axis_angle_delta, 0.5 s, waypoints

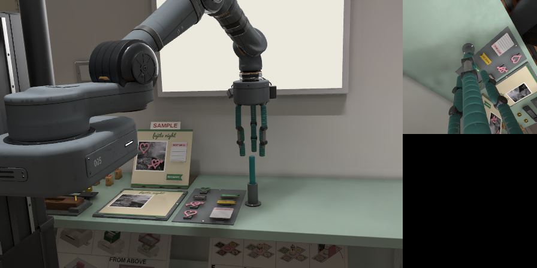R 346 532 158, 0 1 -100, 1 -100 -1, 47. Base. Camera 497 -640 463, -24 95 -21, 97 24 -5

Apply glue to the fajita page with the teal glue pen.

position: -0.3 -0.4 -5.7; rotation: -0.04 -0.99 -0.12 0.3; gripper: 3.8
base: 0.0 0.0 0.0
